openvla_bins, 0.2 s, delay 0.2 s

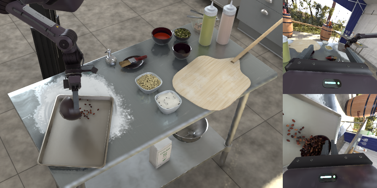R -268 51 1402, 8 100 -4, 22 -5 -97, 7. L 38 -619 1780, 12 76 -64, -96 -7 -27, 110. Camera 1161, 2 -70 -71

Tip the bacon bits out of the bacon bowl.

129 142 113 115 116 139 0 128 128 128 128 128 128 255
